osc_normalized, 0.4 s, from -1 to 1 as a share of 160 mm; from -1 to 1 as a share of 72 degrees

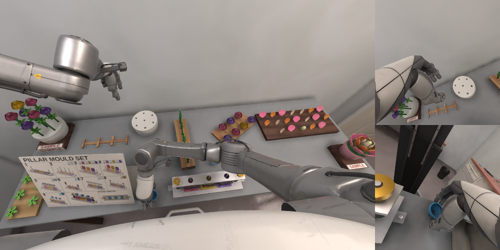R 272 138 35, 0 0 -100, -97 26 0, 52, tips 13 16 135, 26 84 136, 7 84 135, -11 43 71. L 584 211 382, 0 0 -100, -98 -17 0, 40, tips 14 -23 134, 25 -79 136, 6 -79 135, -11 -43 71. Base. Head -6 55. Camera 127 -5 785, 56 -6 -82, -11 -99 0

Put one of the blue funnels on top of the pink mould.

[0.000, 0.000, 0.000, 0.000, 0.000, 0.000, 0.27, 0.005, 0.034, 0.000, 0.000, -0.044, 0.000, 0.000, -0.045, 0.000, 0.000, 0.000, 0.000, 0.000, 0.000, 0.000, 0.000, 0.000, 0.000, 0.23, 0.000, 0.000, 0.000, 0.000, 0.000, 0.000, 0.000, 0.000, 0.000, 0.000, 0.000, 0.000, 0.000, 0.000, 0.000, 0.000, 0.000]
